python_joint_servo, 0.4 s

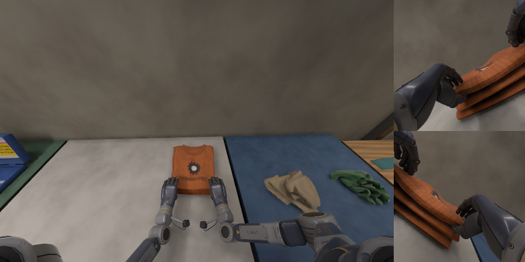R joints 48 38 -143 75 -72 -72 130, 459 -81 871, 75 10 -66, 64 17 75, 30, tips 14 24 125, 21 69 125, 4 69 125, -12 69 122, -28 71 109. L joints -36 -17 8 74 -138 -36 149, 459 114 871, 76 -8 -64, -64 5 -77, 29, tips 15 -24 124, 21 -69 125, 4 -69 125, -13 -69 121, -28 -71 109. Torso joints 722. Base. Head 0 42. Camera 116 0 1590, 74 0 -67, 0 -100 0
right.servo_j([0.846, 0.657, -2.498, 1.302, -1.252, -1.254, 2.276])
right.gripper.move(0.030)
right.move_thumb(0.014, 0.024, 0.125)
right.move_index(0.021, 0.069, 0.125)
right.move_middle(0.004, 0.069, 0.125)
right.move_ring(-0.012, 0.069, 0.122)
right.move_little(-0.028, 0.071, 0.109)
left.servo_j([-0.635, -0.294, 0.147, 1.297, -2.414, -0.626, 2.592])
left.gripper.move(0.029)
left.move_thumb(0.015, -0.024, 0.124)
left.move_index(0.021, -0.069, 0.125)
left.move_middle(0.004, -0.069, 0.125)
left.move_ring(-0.013, -0.069, 0.121)
left.move_little(-0.028, -0.071, 0.109)
torso.move(0.722)
base.move(0.000, 0.000, 0.000)
head.move(-0.001, 0.734)

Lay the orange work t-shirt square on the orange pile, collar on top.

right.servo_j([0.856, 0.664, -2.509, 1.325, -1.249, -1.262, 2.263])
right.gripper.move(0.042)
right.move_thumb(0.015, 0.018, 0.125)
right.move_index(0.021, 0.075, 0.125)
right.move_middle(0.004, 0.076, 0.125)
right.move_ring(-0.012, 0.076, 0.122)
right.move_little(-0.028, 0.079, 0.109)
left.servo_j([-0.628, -0.306, 0.136, 1.319, -2.399, -0.621, 2.576])
left.gripper.move(0.042)
left.move_thumb(0.015, -0.018, 0.125)
left.move_index(0.021, -0.075, 0.125)
left.move_middle(0.004, -0.075, 0.125)
left.move_ring(-0.013, -0.076, 0.121)
left.move_little(-0.028, -0.079, 0.109)
